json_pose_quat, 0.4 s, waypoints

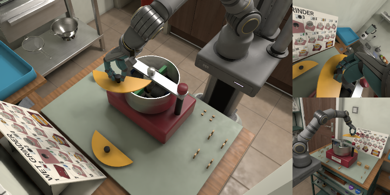R 579 -157 289, 9 15 -98, 25 -96 -13, 15, tips 13 24 104, 20 51 106, 5 52 105. Base. Camera 883 211 828, -45 -38 -81, -64 76 0
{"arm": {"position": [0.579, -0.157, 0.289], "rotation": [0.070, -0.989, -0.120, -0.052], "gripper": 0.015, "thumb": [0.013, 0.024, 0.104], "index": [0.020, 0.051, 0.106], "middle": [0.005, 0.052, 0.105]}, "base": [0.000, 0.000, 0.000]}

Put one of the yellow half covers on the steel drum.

{"arm": {"position": [0.546, -0.145, 0.310], "rotation": [0.078, -0.923, -0.376, -0.025], "gripper": 0.000, "thumb": [0.014, 0.039, 0.100], "index": [0.018, 0.042, 0.103], "middle": [0.005, 0.046, 0.102]}}
